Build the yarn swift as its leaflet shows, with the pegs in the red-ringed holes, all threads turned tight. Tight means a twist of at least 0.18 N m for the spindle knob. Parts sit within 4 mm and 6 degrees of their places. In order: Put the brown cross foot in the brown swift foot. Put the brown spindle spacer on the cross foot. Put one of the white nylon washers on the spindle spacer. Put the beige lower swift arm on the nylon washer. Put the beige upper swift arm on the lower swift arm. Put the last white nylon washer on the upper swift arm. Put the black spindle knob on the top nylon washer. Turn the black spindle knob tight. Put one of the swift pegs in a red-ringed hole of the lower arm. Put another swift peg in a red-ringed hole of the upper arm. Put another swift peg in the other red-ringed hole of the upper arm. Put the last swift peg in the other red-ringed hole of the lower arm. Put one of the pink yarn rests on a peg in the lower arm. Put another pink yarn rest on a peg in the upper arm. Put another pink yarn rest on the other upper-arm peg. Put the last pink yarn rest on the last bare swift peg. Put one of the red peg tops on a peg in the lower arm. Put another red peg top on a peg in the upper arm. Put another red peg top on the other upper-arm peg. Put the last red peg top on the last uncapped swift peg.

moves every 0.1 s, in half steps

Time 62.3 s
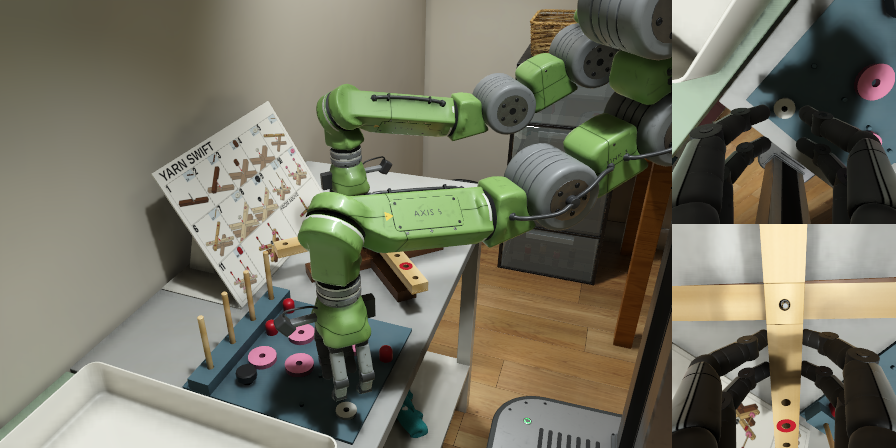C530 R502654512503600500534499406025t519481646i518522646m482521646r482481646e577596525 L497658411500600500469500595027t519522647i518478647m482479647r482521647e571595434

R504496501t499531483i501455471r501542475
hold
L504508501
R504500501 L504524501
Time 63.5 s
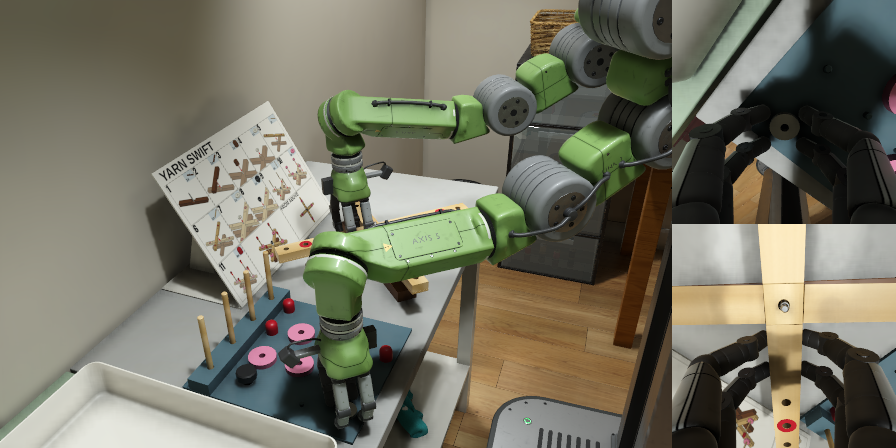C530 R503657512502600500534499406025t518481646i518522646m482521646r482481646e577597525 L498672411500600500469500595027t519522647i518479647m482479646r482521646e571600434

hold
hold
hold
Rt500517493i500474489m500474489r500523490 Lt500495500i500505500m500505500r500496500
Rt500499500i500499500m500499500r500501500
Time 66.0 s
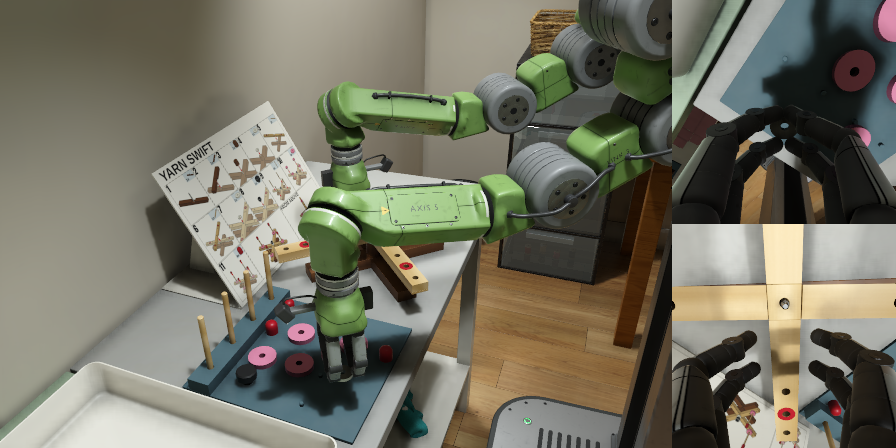C530 R503653512502600500534499406052t518466646i518534647m482534647r482466646e579597525 L497660419500600500476500597000t519506646i518492646m482492646r482509647e573595437

R583476529497500508500 L491450597500530500500
R600482535497500509500 L493452599501530498500
R606488535496502511500 L492456601503530499500
R606492535496502511500 L495460600502530501500
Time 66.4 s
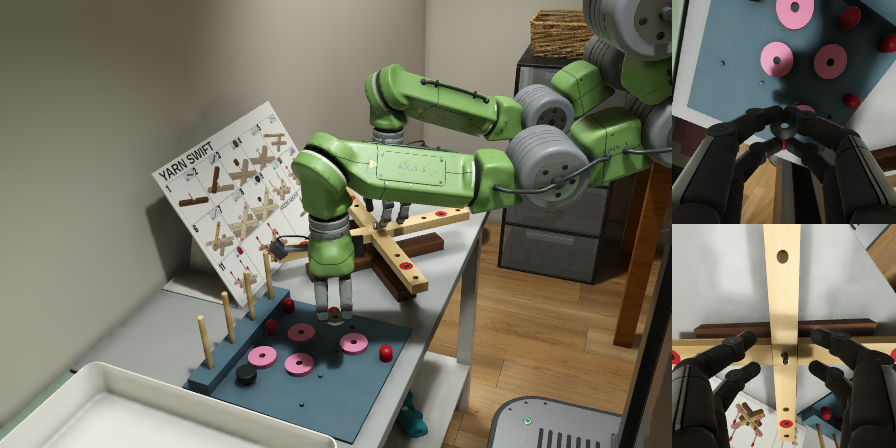C530 R520648518495600498534500406052t518466646i518534647m482534647r482466646e600605530 L494650440500600499498501600000t519506646i518492646m482492646r482509647e571591442

R606492537496500511500 L498464601502530501500
R606492537496500511500 L504466603500530500500
R601494533497500509500 L512470604501530498500
R591494530497500509500 L519474604503528499500
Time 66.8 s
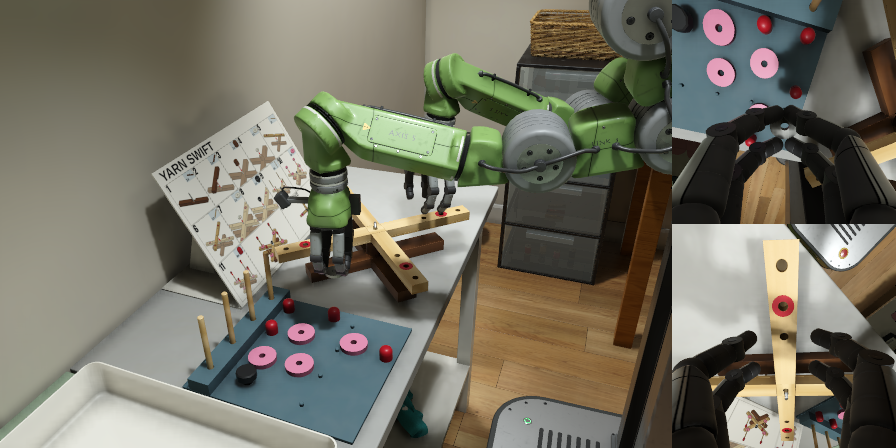C530 R544646526484599495533500406052t518466646i518534647m482534647r482466646e626610533 L495642465500600499523501597000t519506646i518492646m482492646r482509647e570587447

R572494523495500507500 L524480602502528501500
R550496515 L530486602502530501500
R528500510 L535490599500530500500
Re507512498 L539494599501530498500e505504529
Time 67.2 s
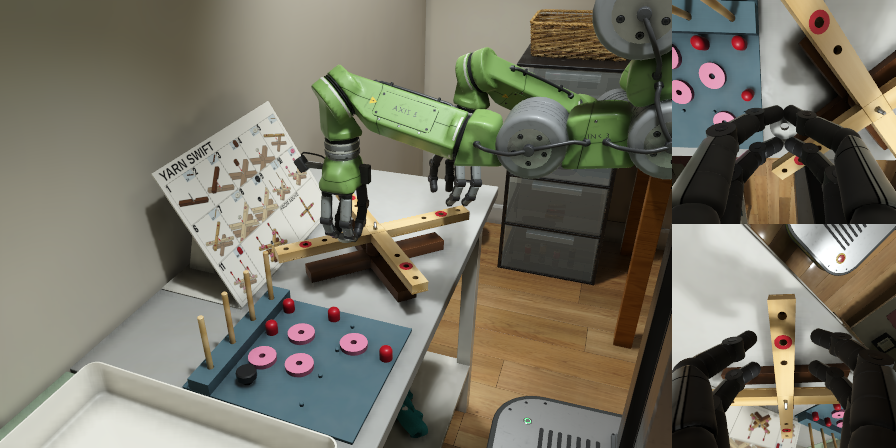C530 R555645530481598493533500406052t518466646i518534647m482534647r482466646e639610533 L501639486500600499544501590000t519506646i518492646m482492646r482509646e570585454

R504500501 L544498598503530499500e504506531
L546502597503530499500e504502531
Re500498500 L545508590502526501500e501504532
L540516580502522501500
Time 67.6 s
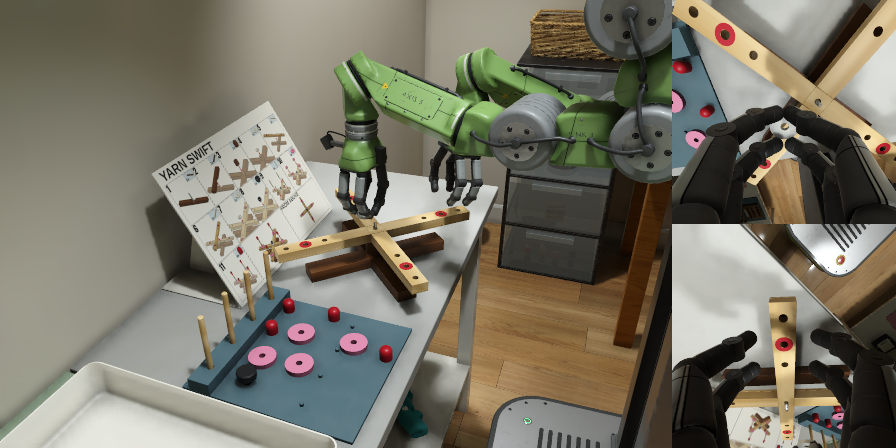C530 R555646530481598493533499406052t518466646i518534647m482534647r482466646e639611533 L509639505500600499560501580000t519506646i518492646m482492646r482509646e571586460

L530520559502514501500
L518522534503508499500
L508518513
L503508503
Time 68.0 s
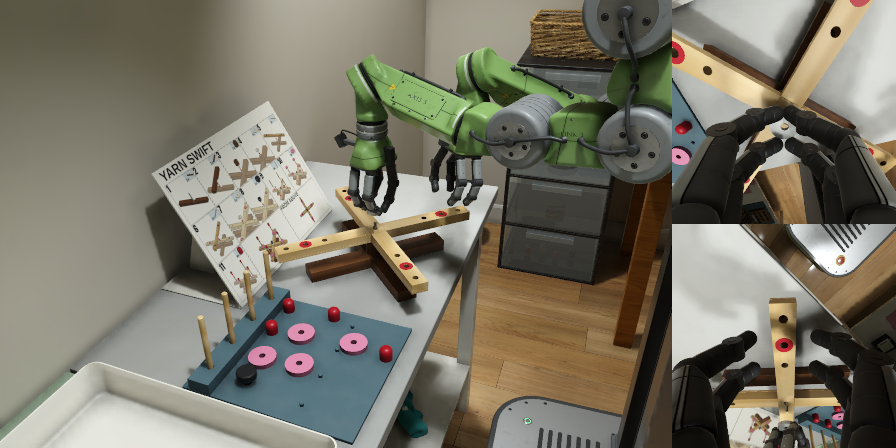C530 R555646530482598493533499406052t518466646i518534647m482534647r482466646e639611533 L514644516500600500568500574000t519506646i518492646m482492646r482509646e571587464

hold
hold
hold
hold
R501500498
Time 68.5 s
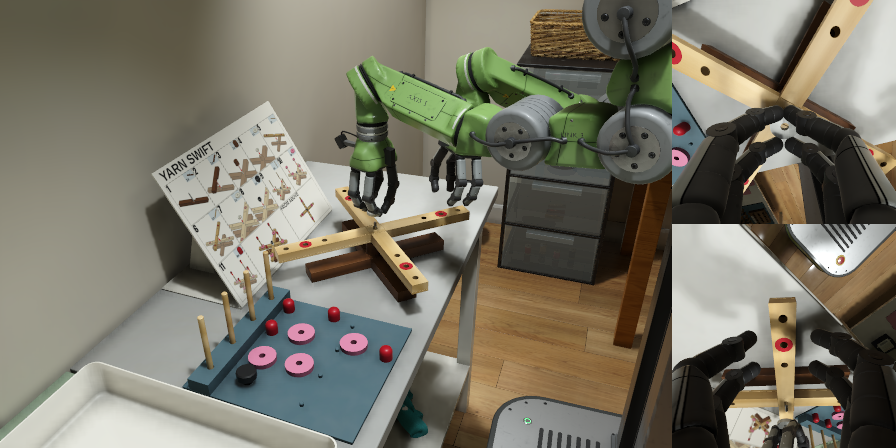C530 R555646530481598493533499406052t518466646i518534647m482534647r482466646e639611533 L514644516500600500567500574000t519506646i518492646m482492646r482509646e571587464

hold
hold
hold
L503512499
L503522497
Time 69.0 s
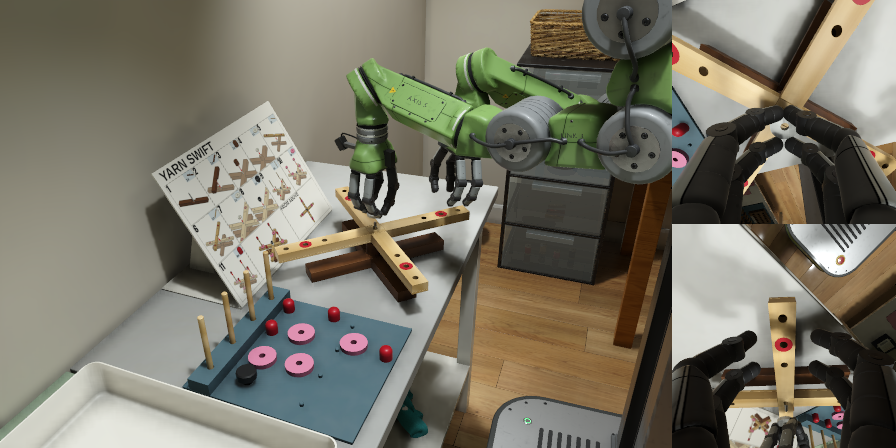C530 R555646530481598493533499406052t518466646i518534647m482534647r482466646e639611533 L514645516500600500568500574000t519506646i518492646m482492646r482509646e571588464

R501500498 L503524497
L501518496
L501514498499500502500
L501514498
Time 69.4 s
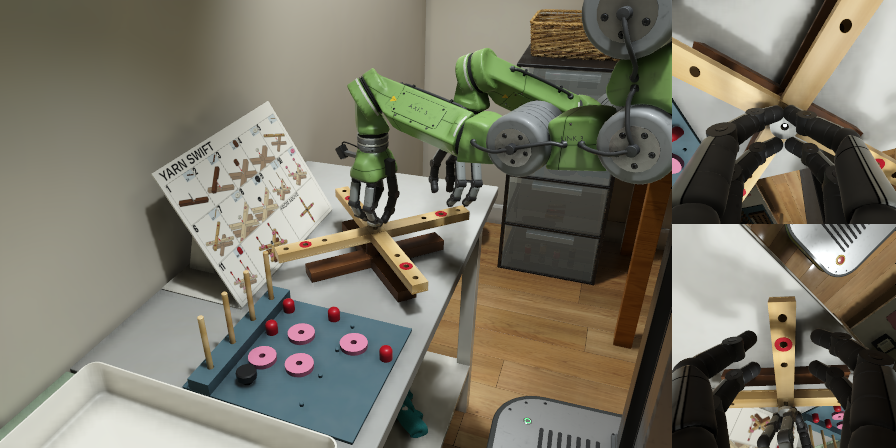C530 R555646530481598493533499406052t518466646i518534647m482534647r482466646e639611533 L514650516500600500568500574000t519506646i518492646m482492646r482509646e571590463

R503498499 L503518499
L502520501
L503512499
L503504499
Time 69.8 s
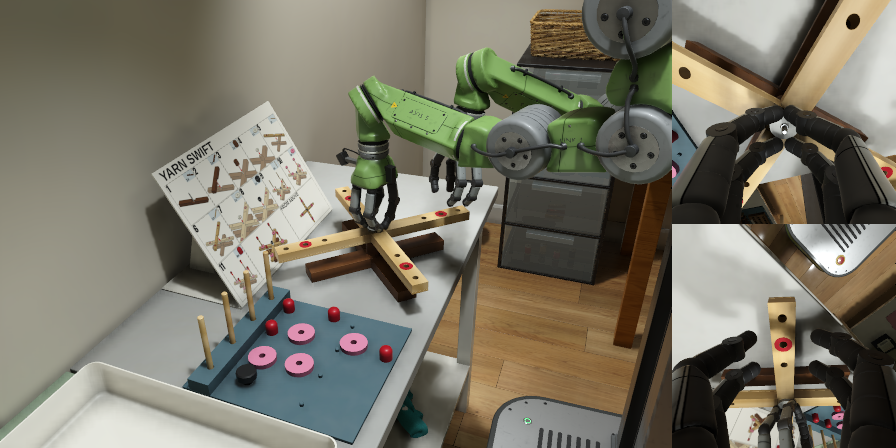C530 R555646530481598493533499406052t518466646i518534647m482534647r482466646e639611533 L514653516500600500568500574000t519506646i518491646m482492646r482509646e571591463

hold
hold
R498514499 L501502498t499494497i500511495m500510496r500489495
R494532498 Lt499503500i500501498m500500499r500499498
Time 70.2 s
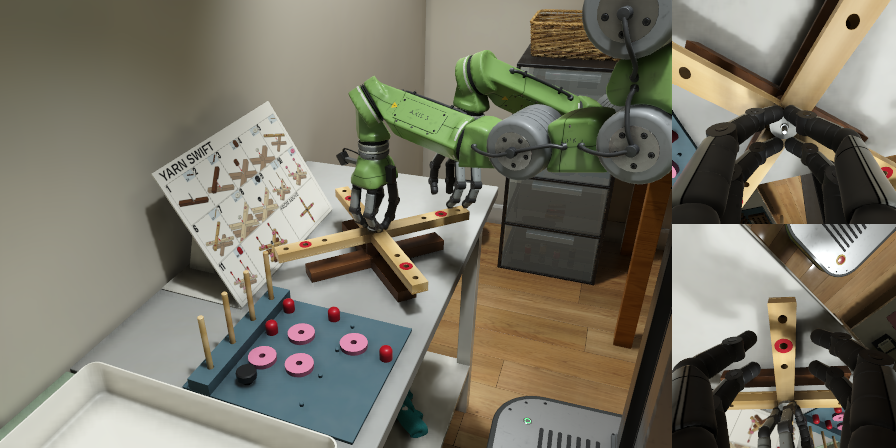C530 R554648530481598493533499406052t518466646i518534647m482534647r482466646e639611533 L514653516500600500567500574000t519506646i518491646m482492646r482509646e571591463

R492542497502500501500 Lt499513501i500490500m500489501r500510500
R491544497 Lt499516501i500486500m500485501r500514500
R492538497 L501498498t500517501i500485501m500485501r500515501
R497528497 L501492498i500492501m500492501r500508501
